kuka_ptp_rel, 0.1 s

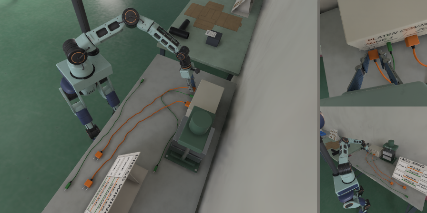R joints -80 67 -50 73 51 38 3, 507 535 64, 39 16 -91, 38 -92 0, 33. Torso joints 381. Base. Camera 923 -223 1071, -37 40 -84, 66 74 6

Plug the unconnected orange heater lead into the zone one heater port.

PTP_REL {A1 0.68, A2 0.56, A3 -0.07, A4 -1.45, A5 -0.21, A6 0.61, A7 0.44}
GRIP(0.0)
